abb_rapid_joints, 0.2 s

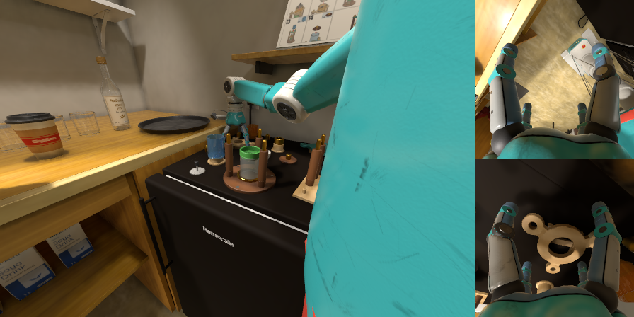R joints 39 51 1 48 41 -99 84, 480 -625 27, -1 0 -100, -26 -97 0, 126, tips 0 -72 123, 73 0 123, 0 73 123, -73 0 123. L joints 91 38 -65 87 -84 99 -22, 478 103 233, 0 0 -100, 0 -100 0, 126, tips 0 73 123, 73 0 123, 0 -73 123, -73 0 123. Torso joints 473. Base. Head -58 25. Camera 126 -78 249, 48 -77 -42, -85 -53 0
T_ROB_R: MoveAbsJ [39.0,51.4,1.5,48.3,41.2,-98.8,84.0], vmax, fine, tool0;
T_ROB_R: g_MoveTo 126.1;
T_ROB_R: Set_thumb [0.0,-72.4,122.7];
T_ROB_R: Set_index [72.9,0.0,123.0];
T_ROB_R: Set_middle [0.0,72.8,122.8];
T_ROB_R: Set_ring [-72.8,0.0,122.9];
T_ROB_L: MoveAbsJ [91.0,38.5,-65.0,87.4,-84.1,99.2,-21.7], vmax, fine, tool0;
T_ROB_L: g_MoveTo 126.1;
T_ROB_L: Set_thumb [0.0,72.7,123.1];
T_ROB_L: Set_index [72.8,0.0,123.1];
T_ROB_L: Set_middle [0.0,-72.8,123.1];
T_ROB_L: Set_ring [-72.8,0.0,123.1];
Set_torso [472.7];
Set_base [0.0,0.0,0.0];
Set_head [-57.9,25.0];

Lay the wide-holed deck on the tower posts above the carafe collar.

T_ROB_R: MoveAbsJ [39.0,51.1,1.3,47.6,41.0,-98.0,83.8], vmax, fine, tool0;
T_ROB_R: Set_thumb [0.0,-72.5,122.5];
T_ROB_R: Set_index [72.8,0.0,123.1];
T_ROB_R: Set_middle [0.0,72.7,122.8];
Set_base [0.1,0.0,0.0];
